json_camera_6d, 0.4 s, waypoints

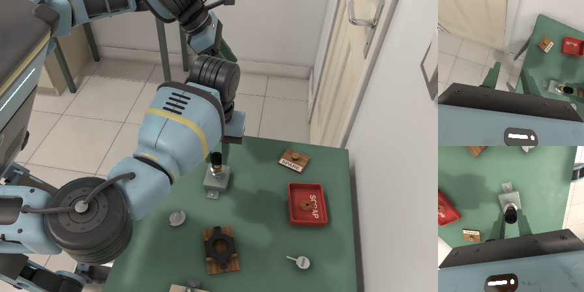R -5 24 771, 1 68 73, -98 -13 14, 25. L 29 -195 858, 58 59 57, -8 73 -68, 44. Base. Camera 662, -1 -68 -73
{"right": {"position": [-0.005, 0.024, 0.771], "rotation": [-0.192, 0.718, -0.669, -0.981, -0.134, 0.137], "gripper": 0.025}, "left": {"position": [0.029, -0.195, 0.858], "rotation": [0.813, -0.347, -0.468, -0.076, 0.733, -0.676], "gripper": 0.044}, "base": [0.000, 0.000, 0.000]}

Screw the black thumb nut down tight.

{"right": {"position": [-0.005, 0.024, 0.771], "rotation": [-0.189, 0.718, -0.670, -0.982, -0.132, 0.136], "gripper": 0.035}, "left": {"position": [0.029, -0.195, 0.858], "rotation": [0.813, -0.347, -0.467, -0.076, 0.733, -0.676], "gripper": 0.044}, "base": [0.000, 0.000, 0.000]}
